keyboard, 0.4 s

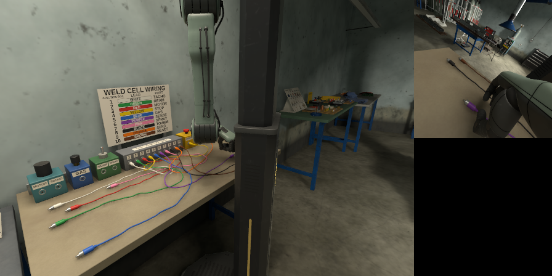R 114 418 1047, 7 99 12, 85 1 -53, 12, tips 23 34 128, 24 79 130, 8 53 90, -13 48 79. Base. Camera 458, -1 30 95, 100 3 0

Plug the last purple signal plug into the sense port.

> d13 f24 w14
